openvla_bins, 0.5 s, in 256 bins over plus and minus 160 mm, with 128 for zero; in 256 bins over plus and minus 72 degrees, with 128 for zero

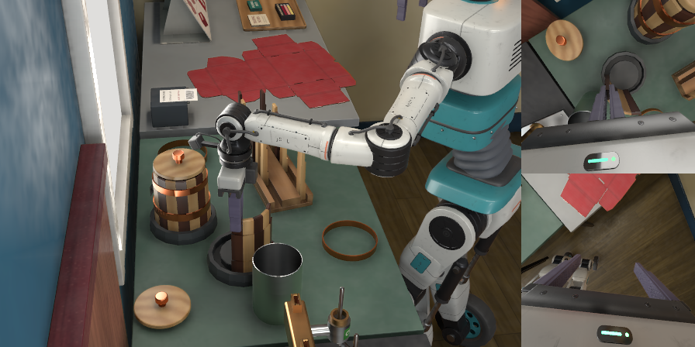R 460 -499 2122, 0 82 57, 62 -45 64, 128. L -53 110 1528, 0 82 57, 17 -56 81, 7. Base. Camera 1130, 0 -82 -57

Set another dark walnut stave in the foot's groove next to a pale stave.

128 128 128 128 128 128 255 128 128 128 128 128 128 67 128 128 128
